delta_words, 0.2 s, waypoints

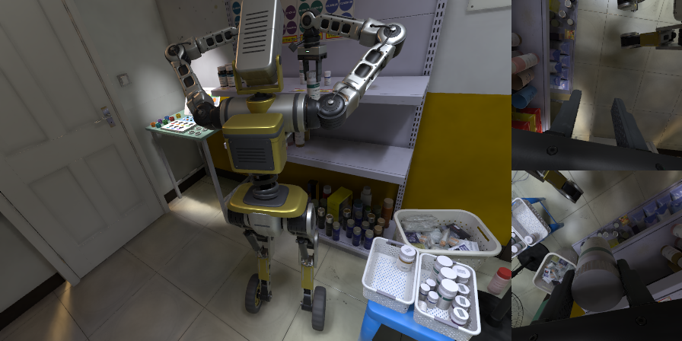R 200 248 1044, 1 100 0, -61 0 80, 51. L -54 245 1126, 0 100 0, -65 0 -76, 39. Base. Camera 1448, -8 53 84, 99 15 0

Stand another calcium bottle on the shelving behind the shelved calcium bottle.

R away 2 cw 1 close 10 L down 1 away 1 tipaway 0 B603511622
